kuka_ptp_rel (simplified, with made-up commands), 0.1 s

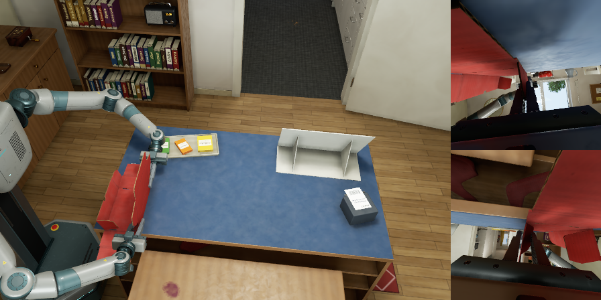R joints 64 42 -85 77 -30 54 -94, 645 -91 39, -5 94 -34, -100 -4 4, 25. L joints 57 45 -74 82 -33 51 -90, 641 104 54, 3 -96 -28, 100 4 -4, 4. Torso joints 726. Base. Camera 1117 -955 1429, -7 69 -72, 99 11 1

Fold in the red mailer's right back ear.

R: PTP_REL {A1 0.00, A2 -0.02, A3 0.00, A4 -0.05, A5 0.01, A6 0.12, A7 0.00}
R: GRIP(0.2)
L: GRIP(5.9)
